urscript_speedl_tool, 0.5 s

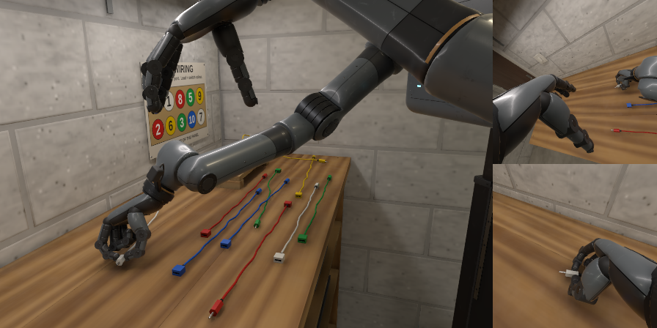R -246 351 594, -1 88 -47, -97 10 21, 0, tips 17 34 108, 25 56 109, 6 45 63, -14 43 56. L -55 36 451, 0 100 0, 99 0 15, 96, tips 17 13 122, 29 -106 123, 6 -107 125, -18 -107 121. Base. Camera 1226, -1 27 96, 100 2 0

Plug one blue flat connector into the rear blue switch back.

speedl(in_tool([0.024, -0.017, 0.045, 0.02, 0.00, -0.03]), a=5) # right
rq_move(255) # right
set_thumb([0.000, 0.000, 0.000]) # right
set_index([0.000, 0.000, 0.000]) # right
set_middle([0.000, 0.000, 0.000]) # right
set_ring([0.000, 0.000, 0.000]) # right
speedl(in_tool([0.000, 0.000, 0.000, 0.00, 0.00, 0.00]), a=5) # left
rq_move(0) # left
set_thumb([0.000, 0.000, 0.000]) # left
set_index([0.000, 0.000, 0.000]) # left
set_middle([0.000, 0.000, 0.000]) # left
set_ring([0.000, 0.000, 0.000]) # left
set_base([0.000, 0.000, 0.000])
